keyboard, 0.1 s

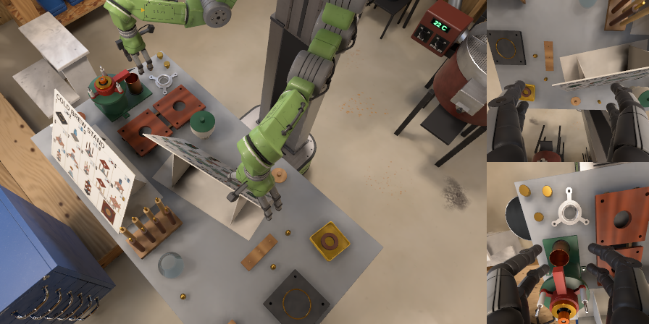R -361 1027 890, -1 100 0, 62 0 -79, 70, tips 18 -47 146, 18 39 147, -18 39 147, -18 -39 147. L 50 875 323, 0 100 0, -70 0 72, 126, tips 18 74 147, 18 -74 147, -18 -74 147, -18 74 147. Base. Camera 1188, 2 90 43, 100 -3 0

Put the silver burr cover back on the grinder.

R> d10 f14 w7 e4 x11 thumb 0 3 0 index 0 -2 0 middle 0 -1 0 ring 0 2 0
